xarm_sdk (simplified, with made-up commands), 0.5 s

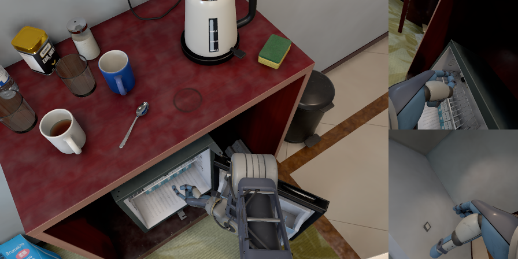R 508 -190 1379, 100 3 -8, 4 -99 9, 81, tips 13 -10 103, 18 89 104, 3 90 105, -11 90 102. L 688 172 611, 99 4 -14, 9 -93 37, 0, tips 28 -65 79, 24 -93 102, 4 -33 53, -9 -31 49. Camera 300 195 1668, 48 -8 -87, -27 -96 -6
right.set_servo_cartesian([507.9, -190.0, 1378.8, 131.5, -82.8, 50.5])
right.set_gripper_position(850)
right.move_thumb(12.5, -10.3, 103.3)
right.move_index(17.8, 89.0, 104.3)
right.move_middle(3.3, 89.6, 105.3)
right.move_ring(-10.6, 89.9, 102.2)
left.set_servo_cartesian([688.0, 172.1, 611.4, 110.7, -66.9, 73.1])
left.set_gripper_position(0)
left.move_thumb(27.7, -65.3, 79.4)
left.move_index(24.0, -92.6, 101.6)
left.move_middle(4.2, -33.4, 53.3)
left.move_ring(-8.6, -31.2, 49.1)

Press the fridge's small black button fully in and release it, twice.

right.set_servo_cartesian([507.8, -189.9, 1378.9, 131.0, -82.9, 50.9])
left.set_servo_cartesian([730.2, 182.3, 601.2, 110.7, -66.9, 73.2])
left.move_thumb(27.5, -66.0, 79.2)
left.move_index(24.1, -92.4, 101.6)
left.move_middle(4.2, -33.4, 53.2)
left.move_ring(-8.5, -31.2, 49.6)
